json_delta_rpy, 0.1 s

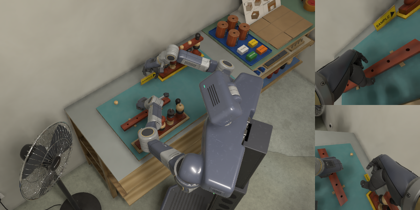R 500 -384 274, 0 0 -100, 100 8 0, 27, tips 15 18 124, 15 76 126, 6 43 74, -10 40 66, -21 39 59. L 488 -277 75, -1 0 -100, -87 48 1, 37, tips 15 -11 124, 15 -82 126, 7 -44 74, -10 -40 66, -21 -39 59. Base. Camera 31 686 1650, 21 -53 -82, -93 -38 1

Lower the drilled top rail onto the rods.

{"left": {"position": {"x": 0.2, "y": 0.1, "z": -1.6}}}
